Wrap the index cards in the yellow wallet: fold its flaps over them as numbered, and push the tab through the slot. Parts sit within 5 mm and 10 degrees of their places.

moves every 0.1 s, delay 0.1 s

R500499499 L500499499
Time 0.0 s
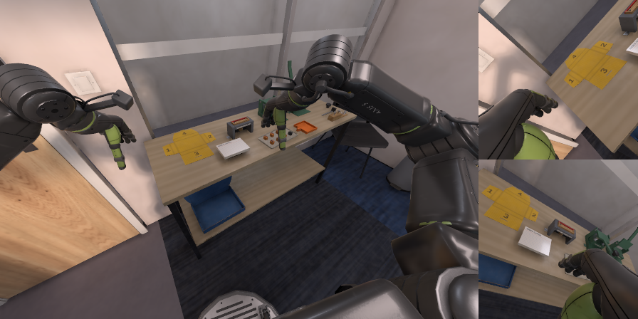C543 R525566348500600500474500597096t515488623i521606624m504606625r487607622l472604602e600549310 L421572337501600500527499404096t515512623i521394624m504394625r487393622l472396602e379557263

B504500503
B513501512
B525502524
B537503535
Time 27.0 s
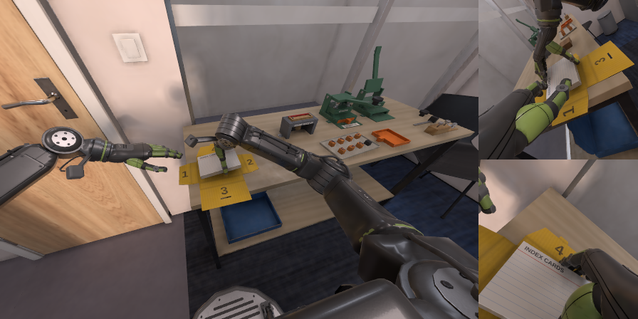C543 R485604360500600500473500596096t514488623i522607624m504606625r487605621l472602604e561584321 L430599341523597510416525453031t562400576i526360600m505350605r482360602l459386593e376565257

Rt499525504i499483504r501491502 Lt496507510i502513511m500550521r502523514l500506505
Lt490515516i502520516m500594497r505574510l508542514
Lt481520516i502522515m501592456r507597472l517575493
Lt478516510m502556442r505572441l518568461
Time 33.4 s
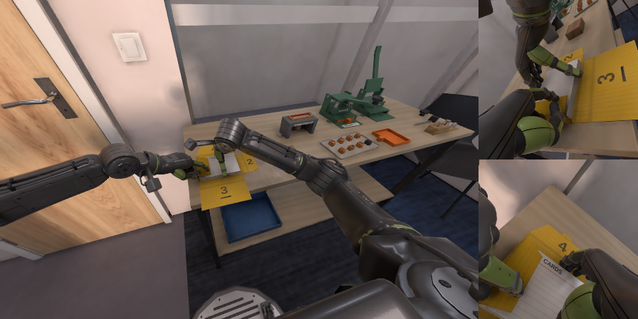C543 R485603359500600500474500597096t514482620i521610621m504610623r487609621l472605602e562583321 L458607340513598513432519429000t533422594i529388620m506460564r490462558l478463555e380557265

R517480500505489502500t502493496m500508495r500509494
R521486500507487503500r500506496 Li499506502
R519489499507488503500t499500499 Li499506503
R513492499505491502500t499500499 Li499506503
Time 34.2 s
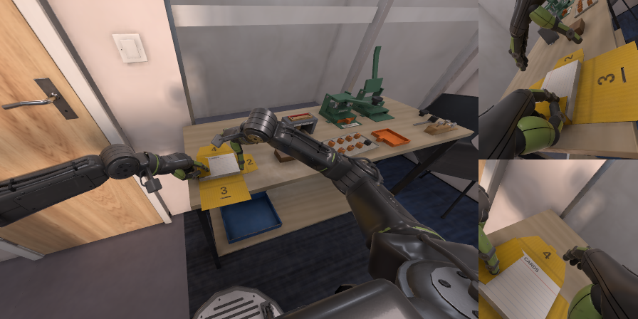C543 R494594359494599513454486587096t515474615i521619616m504620617r487620613l472617593e577582318 L458607341513598514432519430000t533422594i529389621m506460564r490462558l478463555e380558265

Li499506502
Li499507502
R500499500
hold
hold
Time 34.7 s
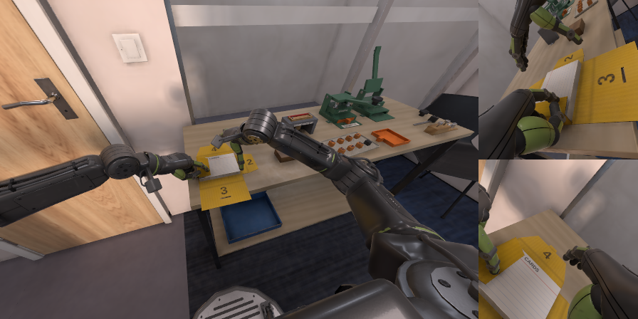C543 R494595359494599513454486587096t515474615i521619616m504620617r487620613l472617593e577582318 L458607341513598514432519430000t533422594i529390621m506460564r490462558l478463555e380558265

R499499499
hold
hold
Rt500501500m500499501
Rt500503503i498496503m500488503r500491503l500499501
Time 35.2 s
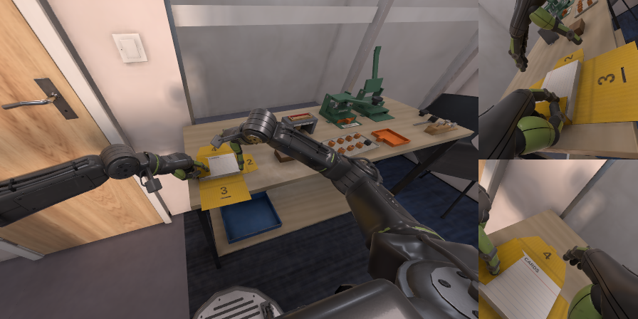C543 R494595359494599513454486587096t515474615i521619616m504620617r487620613l472617593e577582318 L458607341513598514432519429000t533422594i529390621m506460564r490462558l478463555e380558265

Rt502507505i496492506m500446493r500458503l501480511
Rt502510507i495488507m502431471r501428479l504441508 Li499507502
Rt501511505i496489505m503444457r502435454l507427480
Rt499507503m502476469r500464455l506447456
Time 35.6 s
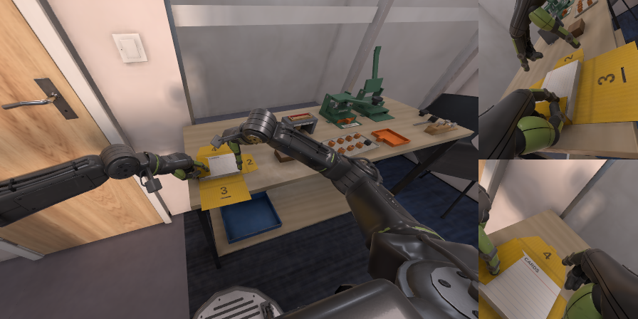C543 R494595359494599513454486587080t517484622i516608623m505550592r489549595l476558600e577582318 L458607341513598514432519429000t533422594i529390621m506460564r490462558l478463555e380558265

Rm501494487r501491473l503480463
Rm500498493r501499494l500498483 Li500507502
Rm500499495r501500498l501500497
R502499500500497500500t500516501i500484500r501500497l501501496
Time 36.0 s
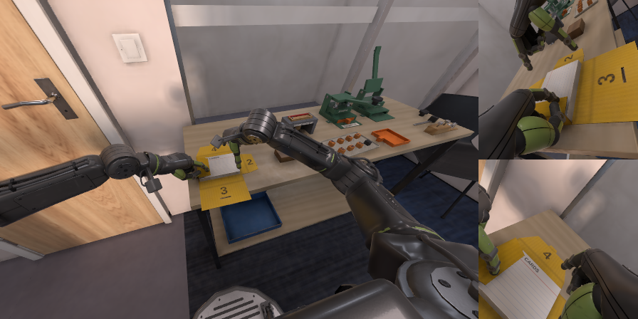C543 R494595359494599513454486587072t516487623i515605624m506544575r490540569l478538563e577582318 L458607341513598514432519429000t533422594i529390621m506460564r490462558l478463555e380558265

R504500501500492500500t500517500i500483498
R507501502500488500500t499515498i500485495 Li499508503
R510502503499484499500t500510492i501486483
R511502504499482499500t500512484i501489485
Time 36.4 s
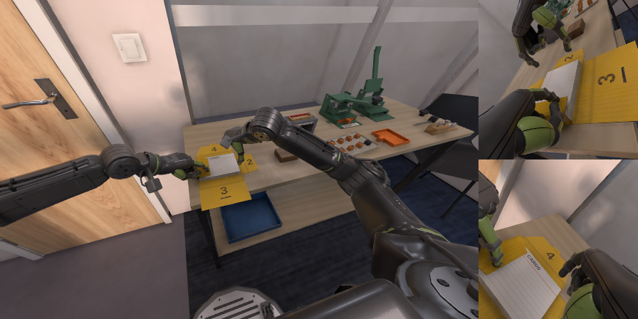C543 R497595360492599511439487578041t515507621i515583618m506543574r491540566l479539560e582581316 L458607341513598514432519429000t533422594i529390621m506460564r490462558l478463555e380558265

R511502504500481500500i501491490
R511502503500481500500t500510490i500498498
R511502502500482499500t500503497i500497500
R511501503500482499500t500503499
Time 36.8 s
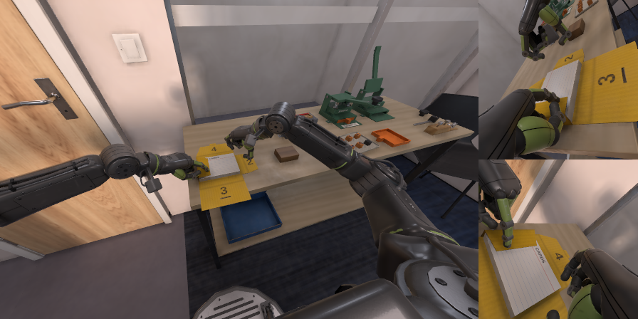C543 R501597362491599507419488558025t516519607i516575608m506543574r491540566l479539560e588580313 L458607341513598514432519429000t533422594i529390621m506460564r490462558l478463555e380558265

R511502503500481499500t500501499i500498499
R512502503500481499500t501506498i501494498m500500498r499501498l500500498
R512502502500481499500t500501499i500497499m501500500r500501500l500500499
R512502502500481499500t501506499i501493499m500500498r500501498l500500498 Li499507502
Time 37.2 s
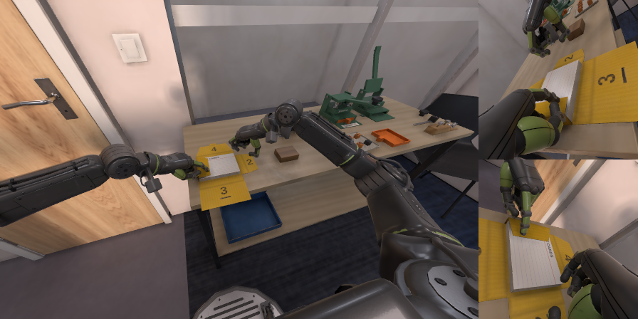C543 R507598363490599504406489532019t516522605i517570606m506543573r490540565l479539558e590580313 L458607341513598514432519429000t533422594i529390621m506460564r490462558l478463555e380558265

R512502502500481499500t500499501i499503501m500500501r500500501l500500501
R512502502500481499500
R512502502500481499500i499505501
R512506502500482499500 Li499507503
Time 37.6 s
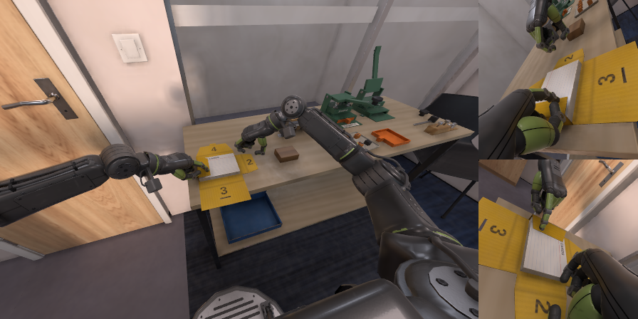C543 R512599364490600501401490504021t516522606i517572607m506543574r490540566l479539559e588579314 L457607341513598514432519429000t533422594i529390621m506460564r490462558l478463555e380558265

R510514502500485499500
R507521501500490499500 Li499507503
R503524500
R500521499
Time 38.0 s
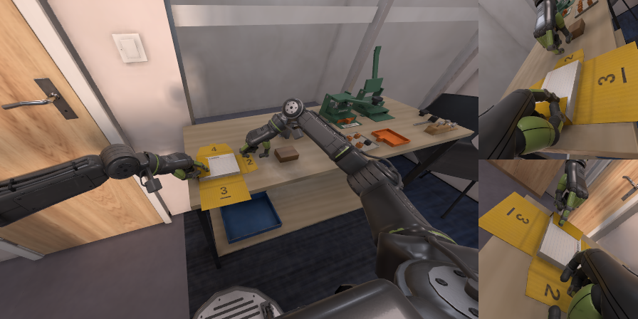C543 R516608365491600499401491488021t516522606i517573607m506543574r490540566l479539559e586582314 L458607341513598514432519429000t533422594i529390622m506460564r490462558l478463555e380558265

R499514499 Li499506502
R499508499500500500500
R499505499
R499505499
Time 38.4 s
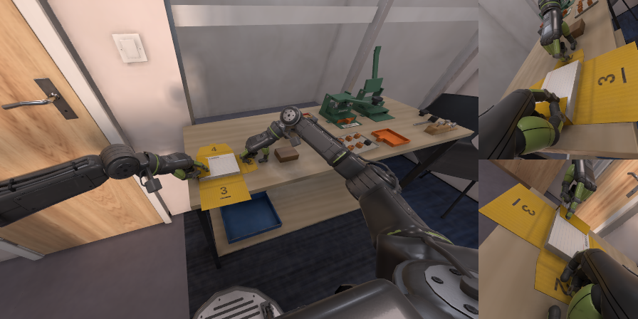C543 R515612365491600499401491488021t516522606i517573607m506543574r490540566l479539559e586583314 L457607341513598514432519429000t533422594i528390622m506460564r490462558l478463555e380558265

hold
Rt500499501
hold
Rt500499502 Li500506501
R497503498t500499502
R494502497499501500500
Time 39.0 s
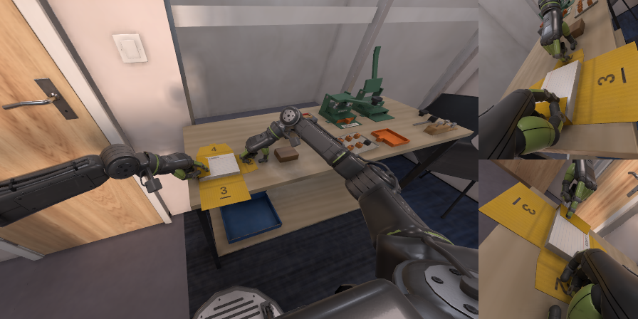C543 R515612365492600499401492489021t517522605i517573607m506543574r490540566l479539559e585584314 L457607341513598514432519429000t533422594i528390621m506460564r490462558l478463555e380558266

R491502496t500499502
R490502496500501501500 Li500507502
R492501497t501499502 Li500506503
R496499498500500502500
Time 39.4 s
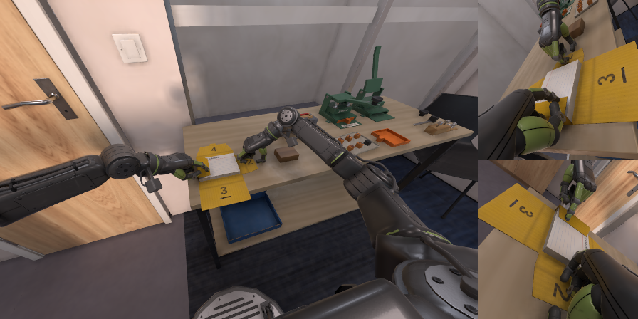C543 R512612364491600499401491490022t516521607i517573607m506543574r490540566l479539559e584584314 L457607341513598514432519429000t533422594i529390621m506460564r490462558l478463555e380558265

R498497498499500502500 Li499507503
R498494498
R497490498500500500500
R496487498t501502499
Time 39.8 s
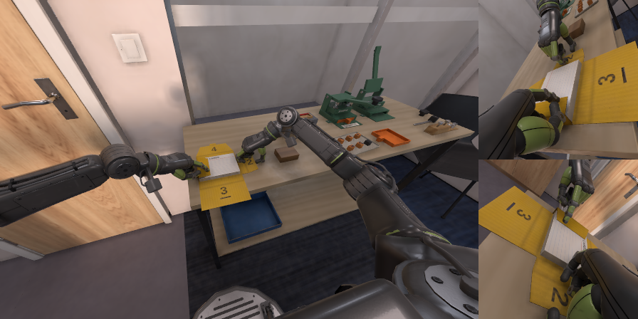C543 R511610364490599499401490490024t516519608i517573607m506543574r490540566l479539559e584583314 L457607341513598514432519429000t533422594i529390621m506460564r490462558l478463555e380558265

R494488497500500498500
R493490497500500497500t501503498
R492492497e496493505
R491493497501500498500t500504498
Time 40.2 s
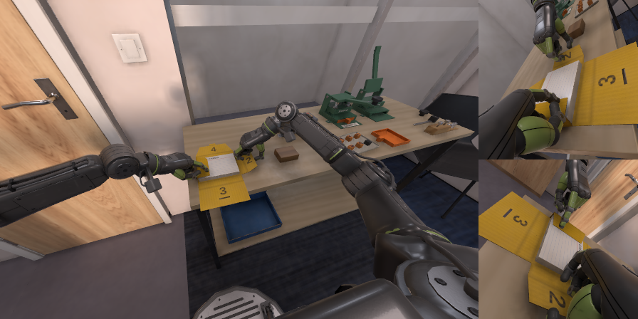C543 R510606363493600499401493490024t517519607i517573607m506543574r490540566l479539559e583581316 L457607341513598514432519429000t533422594i528392622m506460564r490462558l478463555e380558265

R496493498500500500500 Li500504501
R502492500499500505500t500504499
R509489502499500509500 Li500503501
R512486502499500513500t500499500 Li500503501
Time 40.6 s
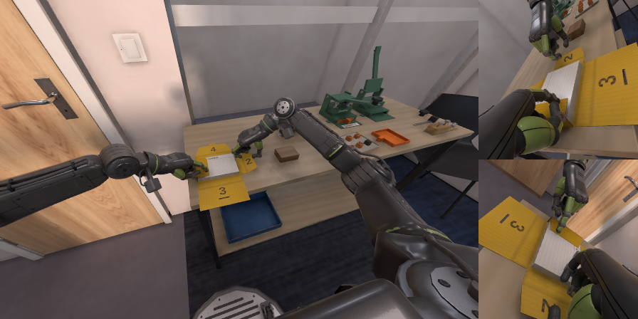C543 R509603363489599498401489490021t517523606i517573607m506543574r490540566l479539559e584580315 L457607341513598514432519429000t533422594i528392622m506460564r490462558l478463555e380558265

R510485501499500515500 Li500503501
R506486500498500516500
R504487499498500516500 Li500502501
R503487499498500515500
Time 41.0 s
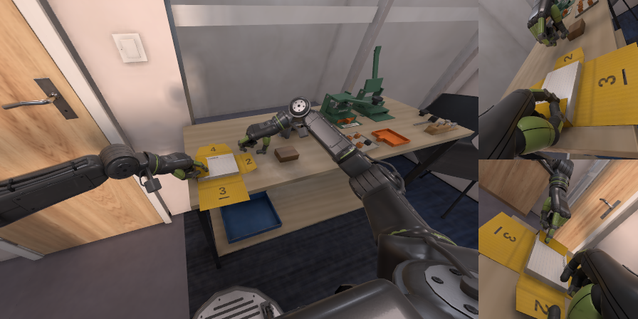C543 R512597363466594496406466490022t517521606i517573607m506543574r490540566l479539559e588584312 L457607341513598514432519429000t533422594i528392622m506460564r490462558l478463555e380558265

R503488499498500513500 Li501502501
R502491499499500511500
R501495499499500507500 Li501502500
R500497499
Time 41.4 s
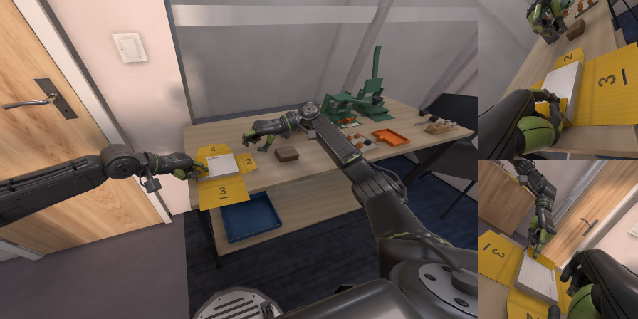C543 R512592363450586495414449491022t517521606i517573607m506543574r490540566l479539559e589587309 L457607341513598514432519429000t533422594i529391622m506460564r490462558l478463555e380558265

hold
Li500503501
R500499499 Li500502501
Rt500499502i500501503m500500501
Rt501495509i500508511m500501512r500500503l500499501
Rt502484517i501520517m499510532r499502527l501497515 Li500503502
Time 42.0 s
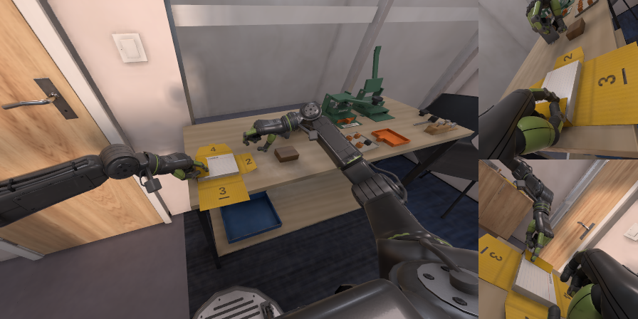C543 R512592363449586494415448491023t517521607i516574609m506543575r490540566l479539559e589587309 L457607341513598514432519429000t533422594i529390621m506460564r490462558l478463555e380558265

Rt500475515i502525513m498539546r496527551l499510538
Rt497473508i504520506m498559537r496552551l494542546
Rt499483501i502509500m499551517r498562527l492563528
Rt498493499i503504499l495551506 Li500502501
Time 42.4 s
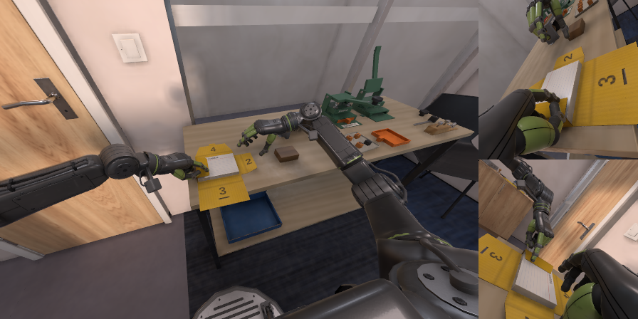C543 R512592363449586494415448491087t516493624i519602625m504589626r486576622l475562607e589587309 L457607341513598514432519429000t533422594i529391622m506460564r490462558l478463555e380558265

Rt499497499i502504499m500510499l499527493
Ri501503500m500503500r501507499l500510495
R499504498500500502500t499504501i500496501m500496500r500498499l500501499 Li500501500
R498514496500501504500
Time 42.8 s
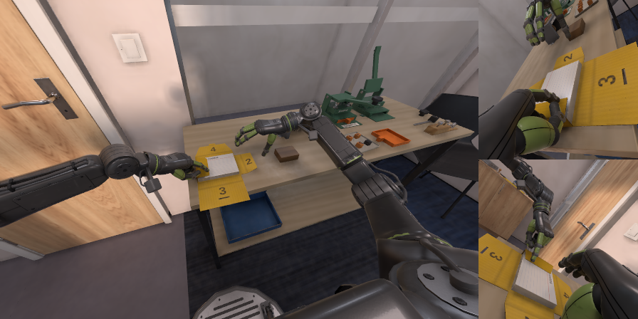C543 R512593363448585494415448491096t515489623i521604625m504605625r487605622l473601604e589588309 L457607341513598514432519429000t533422594i529390622m506460564r490462558l478463555e380558265

R498519495500501506500i500498500
R499518497500500507500r500499500 Li500503501
R498513498499500505500i500506498
R495507498e499504497
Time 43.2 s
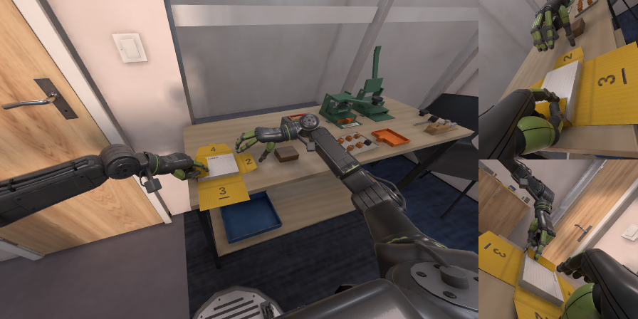C543 R511600362441581494420441492091t515493624i521597627m504601625r487601621l473597606e589594305 L457607340513598514432519429000t533422594i529390621m506460564r490462558l478463555e380558265

R493504497500500501500e499501500
R492502497
R492500497t501500500
R493497498
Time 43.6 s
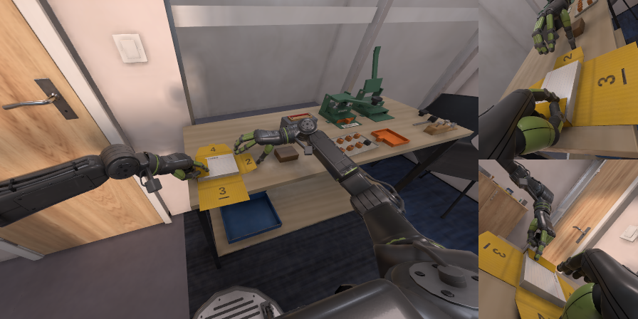C543 R509600362440580495420440492092t514493624i520598626m504601625r487601621l473597606e589594306 L457607341513598514432519429000t533422594i529390621m506460564r490462558l478463555e380558265

R494494498t502500500
R494493497
R493495497500500500500t501502501
R491498497500500499500
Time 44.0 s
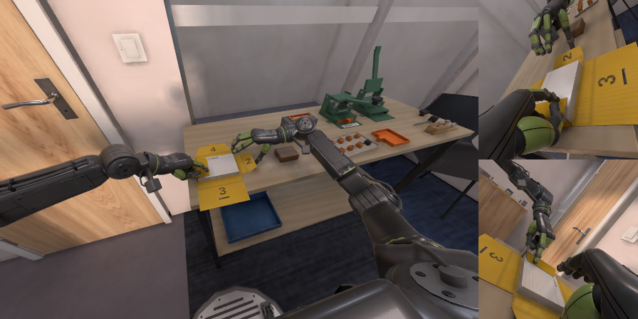C543 R506598361440580494421440492093t515491624i520598626m504601625r487601621l473597606e588594306 L457607341513598514432519429000t533422594i529390621m506460564r490462558l478463555e380558265

R489499497501501496500t500502501
R486496496501502493500
R482491497501503490500t500503501 Li499503501
R477487498501504487500
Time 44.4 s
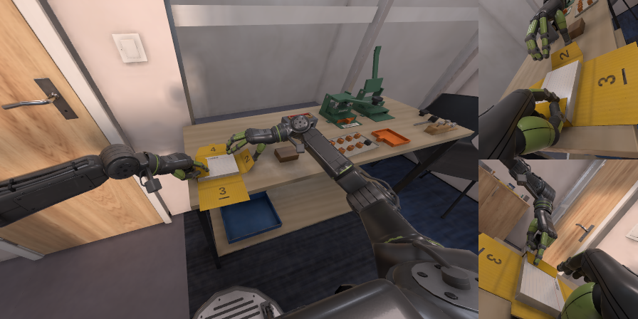C543 R501597360447584496416446494093t515492624i520598626m504601625r487601621l473597606e586591309 L457607341513598514432519429000t533422594i529390621m506460564r490462558l478463555e380558265

R473487500501505486500
R472490503501507485500 L499502499
R471495505500507484500 Li500504501
R470500505500504485500
